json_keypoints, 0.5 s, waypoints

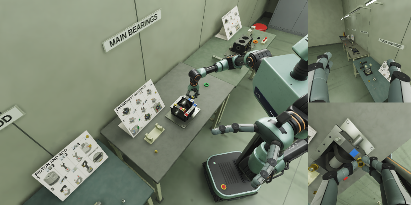R 366 -421 197, -2 1 -100, -100 2 2, 8, tips 0 -12 145, 12 13 147, -12 12 147. L 555 349 879, 95 25 -17, 25 -97 -6, 126, tips 0 75 145, 12 -74 147, -12 -74 147. Base. Camera 756 507 1315, -5 -64 -77, -99 16 -7
{"right": {"points": [368.8, -422.0, 316.6, 379.9, -421.6, 196.3, 352.3, -421.0, 196.9], "thumb": [0.0, -12.3, 144.7], "index": [11.5, 12.6, 146.6], "middle": [-11.5, 12.2, 146.7]}, "left": {"points": [441.1, 318.2, 898.5, 573.6, 278.2, 874.4, 537.3, 419.4, 882.9], "thumb": [0.0, 75.1, 145.4], "index": [11.5, -74.1, 146.5], "middle": [-11.5, -74.1, 146.5]}, "base": [0.0, 0.0, 0.000]}

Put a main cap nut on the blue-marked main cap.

{"right": {"points": [377.8, -420.9, 308.5, 378.6, -419.7, 188.1, 358.6, -419.5, 189.6], "thumb": [0.0, -6.2, 142.6], "index": [11.5, 4.7, 143.6], "middle": [-11.5, 4.2, 143.7]}, "left": {"points": [441.9, 318.8, 898.2, 574.3, 278.7, 873.9, 538.0, 420.0, 882.5]}, "base": [-0.1, 0.0, 0.000]}
